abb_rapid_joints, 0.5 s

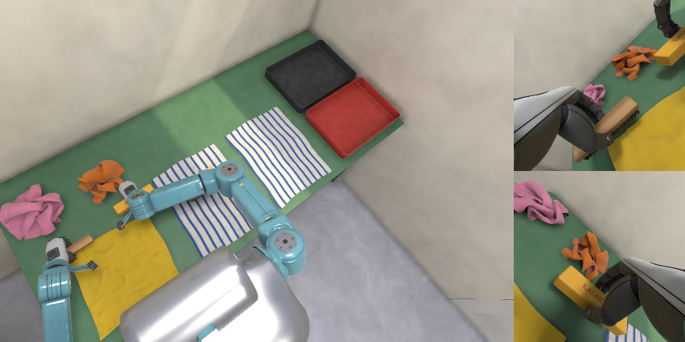R joints 73 13 -85 89 27 -80 80, 549 0 867, 5 0 -100, 100 0 5, 32, tips 15 20 124, 21 67 126, 4 67 125. L joints 20 33 -17 120 17 -77 29, 506 252 877, 14 0 -99, -99 3 -14, 26, tips 15 -26 124, 21 -67 125, 4 -66 126. Torso joints 298. Base. Camera 95 -42 1939, 23 -34 -91, -62 -77 13
T_ROB_R: MoveAbsJ [73.1,12.6,-85.3,89.4,26.7,-80.3,80.0], vmax, fine, tool0;
T_ROB_R: g_MoveTo 32.0;
T_ROB_R: Set_thumb [15.0,20.0,124.4];
T_ROB_R: Set_index [20.8,66.6,125.5];
T_ROB_R: Set_middle [4.0,67.3,125.0];
T_ROB_L: MoveAbsJ [20.0,32.9,-17.4,119.9,17.5,-77.3,28.6], vmax, fine, tool0;
T_ROB_L: g_MoveTo 25.9;
T_ROB_L: Set_thumb [15.2,-25.5,124.2];
T_ROB_L: Set_index [20.5,-66.6,125.2];
T_ROB_L: Set_middle [3.6,-66.2,125.6];
Set_torso [298.1];
Set_base [0.0,0.0,0.0];

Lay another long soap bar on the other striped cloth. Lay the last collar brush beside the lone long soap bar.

T_ROB_R: MoveAbsJ [72.3,12.8,-84.2,89.8,26.1,-80.9,79.2], vmax, fine, tool0;
T_ROB_R: g_MoveTo 17.4;
T_ROB_R: Set_thumb [16.2,36.7,121.2];
T_ROB_R: Set_index [20.3,55.5,122.4];
T_ROB_R: Set_middle [4.2,62.5,123.6];
T_ROB_L: MoveAbsJ [20.3,31.9,-17.8,120.1,15.4,-78.5,30.2], vmax, fine, tool0;
T_ROB_L: g_MoveTo 11.0;
T_ROB_L: Set_thumb [16.5,-40.6,120.4];
T_ROB_L: Set_index [20.1,-57.1,122.2];
T_ROB_L: Set_middle [4.0,-60.4,123.1];
Set_base [0.1,-0.2,0.0];
